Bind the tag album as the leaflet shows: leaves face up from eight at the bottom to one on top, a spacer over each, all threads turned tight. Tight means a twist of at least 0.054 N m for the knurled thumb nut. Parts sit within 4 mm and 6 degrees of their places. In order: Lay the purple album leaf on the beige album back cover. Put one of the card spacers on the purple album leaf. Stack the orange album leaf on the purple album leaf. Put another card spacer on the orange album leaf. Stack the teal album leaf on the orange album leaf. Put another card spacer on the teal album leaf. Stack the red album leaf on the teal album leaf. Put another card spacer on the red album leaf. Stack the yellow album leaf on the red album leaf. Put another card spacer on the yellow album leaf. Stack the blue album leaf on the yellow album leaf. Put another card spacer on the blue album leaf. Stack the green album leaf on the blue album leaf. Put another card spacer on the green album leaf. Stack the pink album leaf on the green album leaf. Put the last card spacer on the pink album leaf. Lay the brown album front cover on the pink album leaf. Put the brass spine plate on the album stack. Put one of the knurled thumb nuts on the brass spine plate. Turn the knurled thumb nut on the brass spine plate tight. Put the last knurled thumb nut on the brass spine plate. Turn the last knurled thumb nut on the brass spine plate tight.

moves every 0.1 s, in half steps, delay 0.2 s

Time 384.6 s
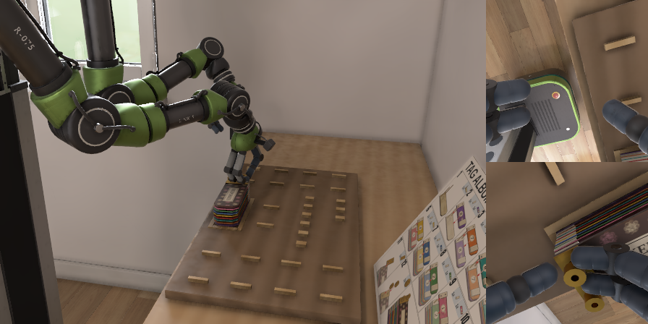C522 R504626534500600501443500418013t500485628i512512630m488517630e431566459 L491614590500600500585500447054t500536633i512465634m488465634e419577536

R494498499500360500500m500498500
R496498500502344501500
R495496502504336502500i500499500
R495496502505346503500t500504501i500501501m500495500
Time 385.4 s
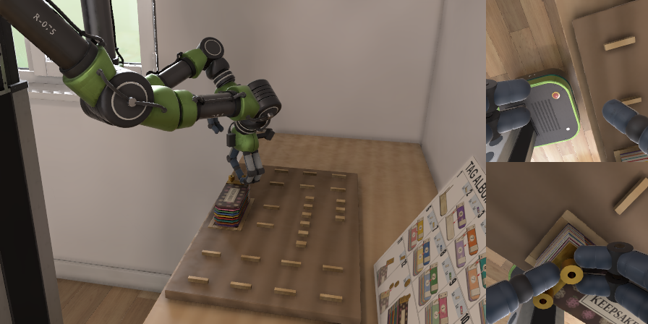C522 R503627533501600499563499422009t500487629i512514631m488512630e447554467 L491614590500600500585500447054t500536633i512465634m488465634e419577536

R498498499500636500500t500504497i500495498m500496498
R499498497501656498500t500507494i500493496m500492496
R498496499503660499500t500510493i500492496m500491495
R500496500504652497500t500505497i500496498m500496498
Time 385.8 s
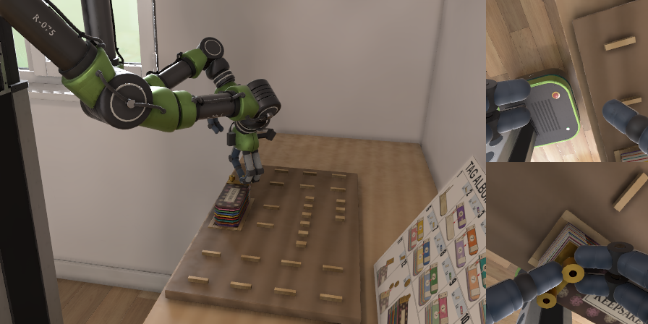C522 R503627534500600499543499410007t500489629i512514630m488512630e444558465 L491614590500600500585500447054t500536633i512465634m488465634e419577536

R500496500505626498500t500500501i500500501m500503502
R499498502504576497500t500498501i500502501m500505502
R498498499504500497500t500497500i500504500m500506501
R496498498501432498500t500497500i500504500m500506501
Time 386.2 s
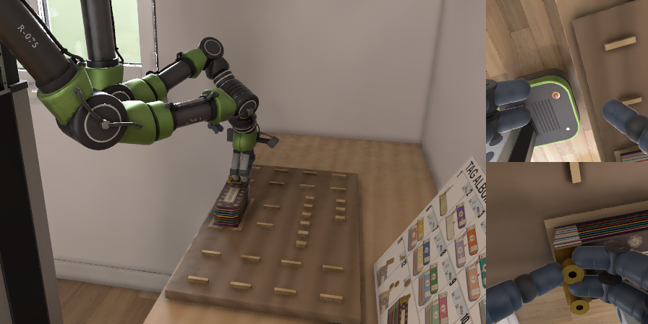C522 R503626534499600498465498406004t500489629i512513630m488508629e433565460 L490614590500600500585500447054t500536633i512465634m488465634e419577536

R495498497501380498500m500504500
R496498500501354498500t500498500i500501500m500502500
R496498503503340499500i500499500
R496496503504340502500i500496500m500496500
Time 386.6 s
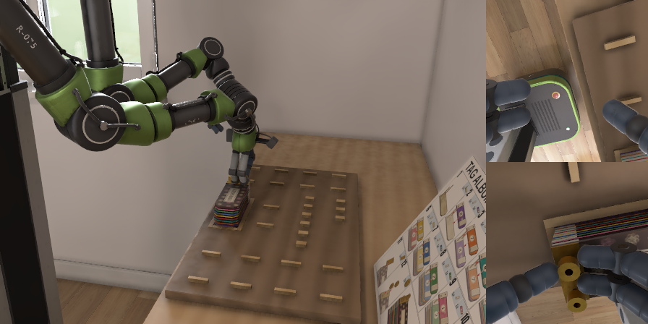C522 R503627533500600498480498402013t500486629i512517630m488515631e435564460 L490614590500600500585500447054t500536633i512465634m488465634e419577536

R495494502505362503500i500495500m500495500
R493492501504402505500i500495500
R496494500503482504500i500495500m500495500
R498496499500562500500t500502499i500498499m500499499
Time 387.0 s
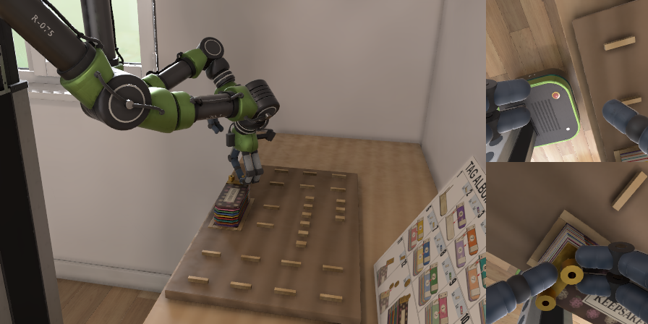C522 R503627533501600499558498419012t500485629i512514631m488513630e446555466 L491614590500600500585500447054t500536633i512465634m488465634e419577536

R500498500500622500500t500506497i500496497m500497498
R498498499500652500500t500510495i500494496m500494496
R497496501503662499500t500509495i500494496m500493496
R499496502503660499500t500506496i500496497m500495497
